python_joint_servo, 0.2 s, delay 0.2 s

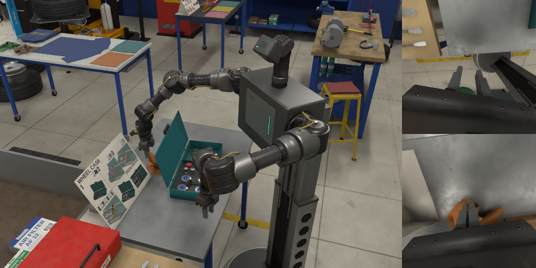R joints 72 55 -119 61 -46 10 -42, 472 -592 895, 0 0 -100, -58 -82 0, 3. L joints 88 9 -113 113 -69 -10 132, 401 79 1023, -1 0 -100, -87 -50 0, 30. Torso joints 934. Base. Camera 881 1136 2168, -33 -77 -54, -91 40 -2
right.servo_j([1.261, 0.964, -2.080, 1.060, -0.803, 0.181, -0.737])
right.gripper.move(0.003)
left.servo_j([1.540, 0.154, -1.972, 1.972, -1.209, -0.177, 2.309])
left.gripper.move(0.030)
torso.move(0.934)
base.move(0.000, 0.000, 0.000)

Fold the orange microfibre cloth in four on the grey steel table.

right.servo_j([1.273, 0.973, -2.079, 1.075, -0.816, 0.178, -0.737])
right.gripper.move(0.000)
left.servo_j([1.539, 0.154, -1.972, 1.973, -1.209, -0.178, 2.310])
